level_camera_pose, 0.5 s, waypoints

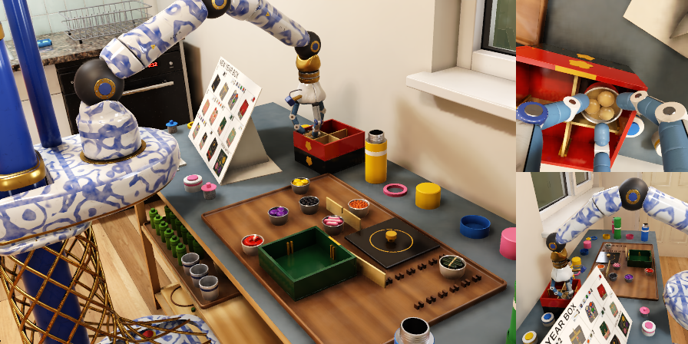R 108 619 1555, 0 100 0, -29 0 96, 36, tips 0 -25 146, 23 13 146, -22 13 147. Base. Camera 725, -4 43 90, 100 8 0
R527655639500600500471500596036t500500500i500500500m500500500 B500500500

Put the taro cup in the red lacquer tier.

R527656639500600500470500595021t500508497i488493495m512493495
